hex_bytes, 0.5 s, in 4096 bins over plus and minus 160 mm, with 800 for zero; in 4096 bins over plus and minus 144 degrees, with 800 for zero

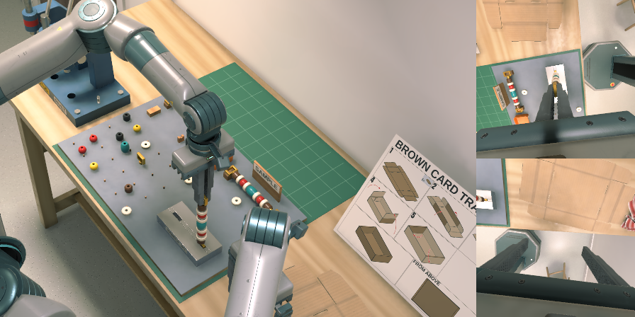R 97 1207 715, 0 100 0, 55 0 -84, 128. L -11 1262 1040, 0 100 0, -80 0 -60, 7. Base. Camera 1480, 4 74 68, 100 -5 0

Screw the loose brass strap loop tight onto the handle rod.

8008008008008008000007FB7F98027FE7FFB64FD4800800800
